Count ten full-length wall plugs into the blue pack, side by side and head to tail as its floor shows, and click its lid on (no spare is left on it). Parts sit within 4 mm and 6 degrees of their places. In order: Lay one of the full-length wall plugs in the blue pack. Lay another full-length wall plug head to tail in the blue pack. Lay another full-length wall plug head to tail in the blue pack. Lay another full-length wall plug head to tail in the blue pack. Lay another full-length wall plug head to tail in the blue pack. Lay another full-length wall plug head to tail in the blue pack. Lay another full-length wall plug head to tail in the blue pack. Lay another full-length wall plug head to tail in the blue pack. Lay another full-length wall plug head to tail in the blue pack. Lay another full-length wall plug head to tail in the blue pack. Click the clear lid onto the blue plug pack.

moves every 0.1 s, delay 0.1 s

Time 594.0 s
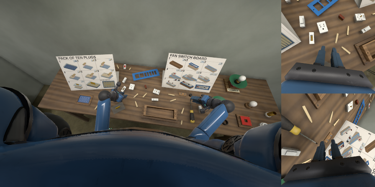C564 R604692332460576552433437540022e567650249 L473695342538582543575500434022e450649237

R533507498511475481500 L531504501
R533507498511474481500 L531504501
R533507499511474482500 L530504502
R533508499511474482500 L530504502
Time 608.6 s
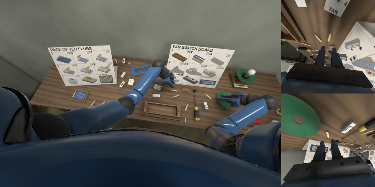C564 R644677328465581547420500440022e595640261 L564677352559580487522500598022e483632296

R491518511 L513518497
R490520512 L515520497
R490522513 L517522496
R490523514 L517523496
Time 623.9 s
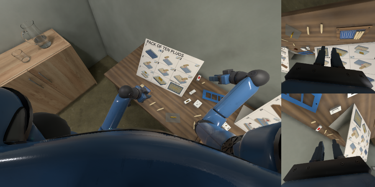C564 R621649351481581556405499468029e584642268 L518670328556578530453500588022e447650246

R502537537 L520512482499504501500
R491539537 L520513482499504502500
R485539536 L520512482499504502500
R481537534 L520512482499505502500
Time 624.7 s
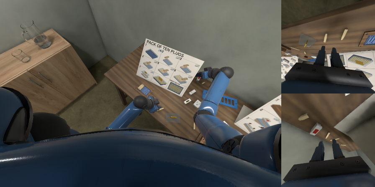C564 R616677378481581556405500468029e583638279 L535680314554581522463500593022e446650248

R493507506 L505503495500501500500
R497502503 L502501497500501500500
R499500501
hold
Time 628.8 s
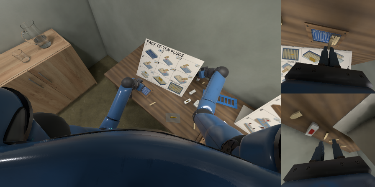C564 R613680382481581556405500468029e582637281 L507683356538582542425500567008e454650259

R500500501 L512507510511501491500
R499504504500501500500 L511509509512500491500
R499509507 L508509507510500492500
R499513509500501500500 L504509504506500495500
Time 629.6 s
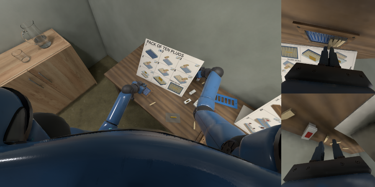C564 R612687387482581556405500470029e583634285 L512689361549567555426500567008e451651254

R498509507 L499502499
R499506504
R499503502 L501501500
R500500501
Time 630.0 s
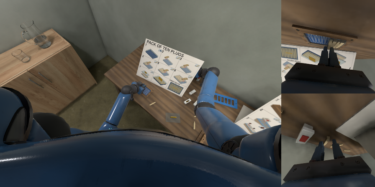C564 R611693391482581556405500470029e584632289 L511690360549567555426499567008e451651254

L500500500
R500500500500500500478 L500500500500500500506
hold
hold
hold
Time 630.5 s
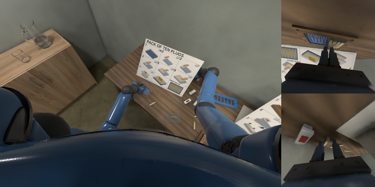C564 R611693392483581556405500470027e584632289 L511690360549567555426499567010e451651254

hold
hold
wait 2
R501492498 L496489500
R502483495 L491477502500500500508
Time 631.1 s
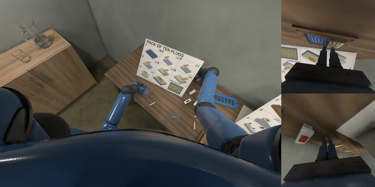C564 R611693392483581556405500470008e584632289 L511690360549567555426499567014e451651254

R506475488 L480471506
R510472478 L469470509
R515472468 L463471510
R518475461 L460474511
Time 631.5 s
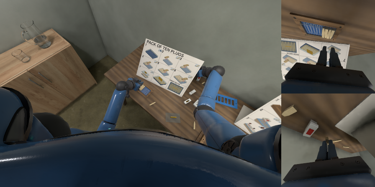C564 R614683386483581556404500470008e583635284 L502679363550567555426500567014e451650254

R520478458 L459476512
R521481456 L458477512
R520483455500501500500 L458479512
R517483454500503500500 L459480512
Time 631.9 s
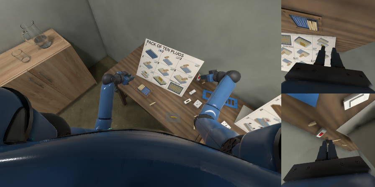C564 R621674370483581556404500471008e584640273 L486669367550567555426500567022e451650258

R512483452500507500500 L464482510
R506484452500511500500 L471486508
R493487454500513500500 L481491505
R479490459500513501500 L489495503
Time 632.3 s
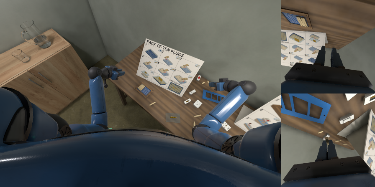C564 R628666347489581558402501481008e579645261 L468660372550567555426499567022e449649265

R466494470500513501500
R456498481499514500500
R450502490499514500500 L500500500
R450503497500513500500
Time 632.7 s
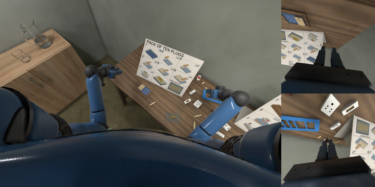C564 R614663333501581559400500502008e563650247 L465659373549567555426499567022e448649267

R450505501501513500500
R450506503501513501500
R450506504500513501500
R451506505500513501500 L500500500
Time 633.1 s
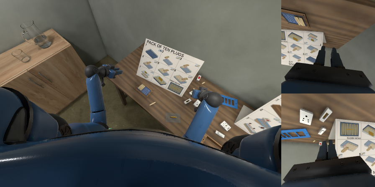C564 R594664332512581558402501520008e554650232 L465659373549567555426499567022e448649267

R451507507500513501500
R450508508500513500500
R450508509500513500500
R450509509500513501500
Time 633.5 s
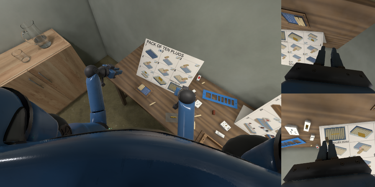C564 R570668336525581553409501542008e558650230 L465659373549567555426499567022e448649267

R450509509500514501500
R451509509500513501500
R451509510500512501500
R451510510500510501500
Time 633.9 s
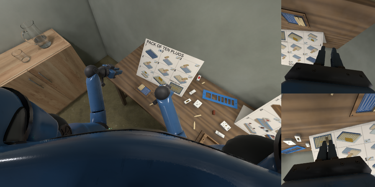C564 R548672339536581547420500560008e557651242 L465659373549567555426499567022e448649267

R450510511500505501500
R450511511
R451512512
R452513512
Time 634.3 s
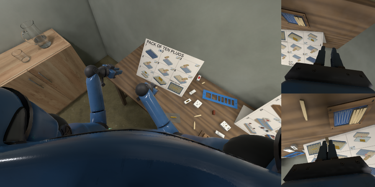C564 R528676344540581544426500567008e547649255 L465659373549567555426499567022e448649267

R459512510
R468510508
R479507505
R488504503
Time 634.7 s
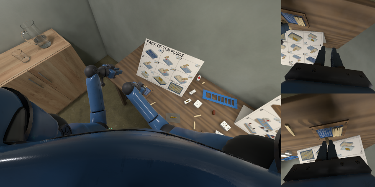C564 R508682349540581544426500567008e537645264 L465659373549567555426499567022e448649267

R495502501
R499501500500500500500
hold
hold
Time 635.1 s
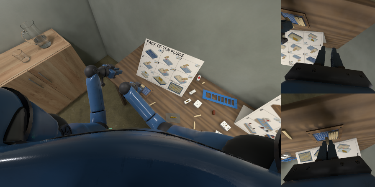C564 R504683350540581544426500567008e535644265 L465659373549567555426499567022e448649267

R505505504494500505500
R509510507489500510500
R509510508489500510500
R507510507492500508500
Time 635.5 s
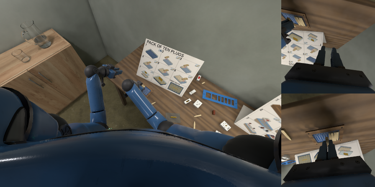C564 R506685351534587537426500567008e536644268 L465659373549567555426499567022e448649267

R504510504495500505500
R502509501
R501506502
R501504504
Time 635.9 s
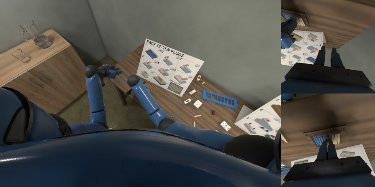C564 R508690353526592529426500567008e537643270 L465659373549567555426499567022e448649267

R501503503
R501502500
R501502500
R501501500500500500506
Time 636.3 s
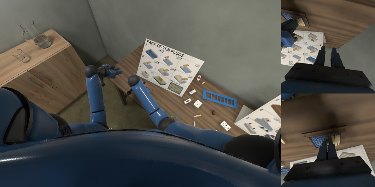C564 R508691354526592529426500567008e537643271 L465659373549567555426499567022e448649267

hold
hold
hold
hold
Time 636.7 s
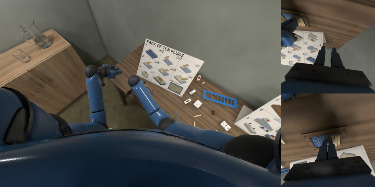C564 R508692354526592529426500567014e537643271 L465659373549567555426499567022e448649267

hold
hold
hold
hold
R505488497
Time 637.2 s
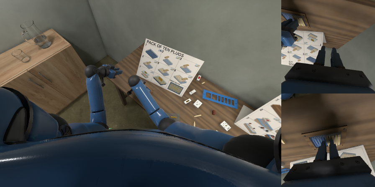C564 R508692354526592529426500567014e537643271 L465659373549567555426499567022e448649267

R512477493500501500508
R526476486501505499500
R540481480501508498500
R547486477501511498500
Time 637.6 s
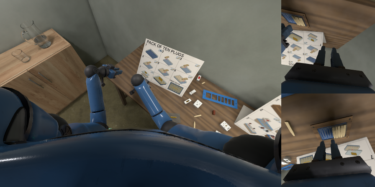C564 R517683350528591529429500570022e541645267 L465659373549567555426499567022e448649267

R548489475502513498500
R549492475502513498500
R549493474501513498500
R548493474501514497500
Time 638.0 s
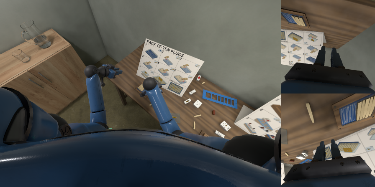C564 R538678339535590525443499582022e549649257 L465659373549567555426499567022e448649267

R548494474501514497500
R549495474501513497500
R549495474500513497500
R548495473500514497500
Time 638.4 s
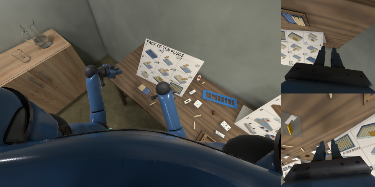C564 R559676327543588519460500592022e556650246 L465659373549567555426499567022e448649267

R548495473501514497500
R548496472501513497500
R547496472500513497500
R547496471500514496500
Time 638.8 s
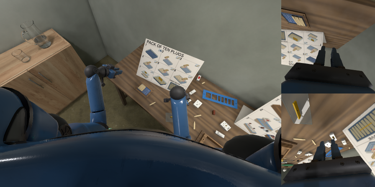C564 R580674315549587510480500598022e558650236 L465659373549567555426499567022e448649267

R547497471500513496500
R547498470500513497500
R546498470500513497500
R545498469500514497500
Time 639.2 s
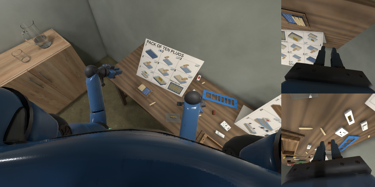C564 R601673302553585500500500600022e556650229 L465659373549567555426499567022e448649267

R545498469500514497500
R545500468499513496500
R544501466499512497500
R543501466499508498500
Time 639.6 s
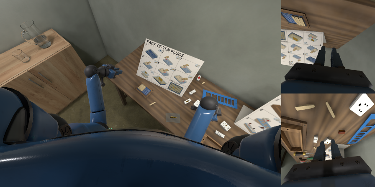C564 R620672288555583489520500598022e552650228 L465659373549567555426499567022e448649267

R543502467500504498500
R542503466
R541504465
R540506465
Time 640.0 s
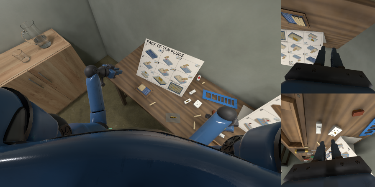C564 R636673275556582486525499597022e548650232 L465659373549567555426499567022e448649267

R540507465
R539509464
R537510464
R531511469
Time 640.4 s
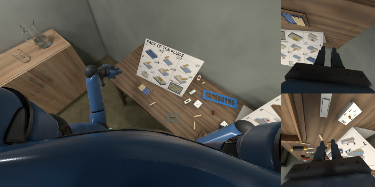C564 R656677257556582486525499597022e550650237 L465659373549567555426499567022e448649267

R524511476
R516509484499500500500
R510506491
R504503496
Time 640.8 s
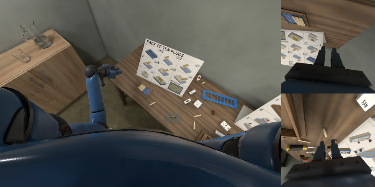C564 R665681248556582486525500597022e555651240 L465659373549567555426499567022e448649267

hold
hold
R505507497
R510516495
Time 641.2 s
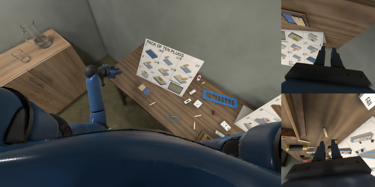C564 R666682247556582485525500597022e556651240 L465659373549567555426499567022e448649267

R512519494500501500500
R512519494
R510516495
R507512497
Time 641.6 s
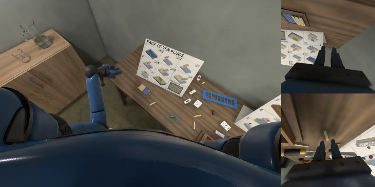C564 R670689245556582485526500596022e559651241 L465659373549567555426499567022e448649267

R505507499
R502503499
hold
R500500500
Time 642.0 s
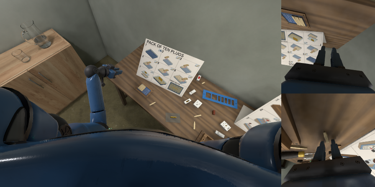C564 R673693244556582485526500597022e561650241 L465659373549567555426499567022e448649267

R500500500500500500485
hold
hold
hold
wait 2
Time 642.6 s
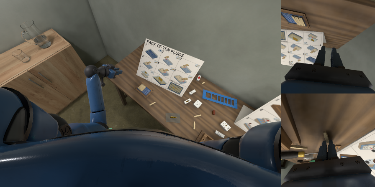C564 R673693244556582485526500597008e561650241 L465659373549567555426499567022e448649267

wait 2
R498487502
R494474506
R483470515
R473472524
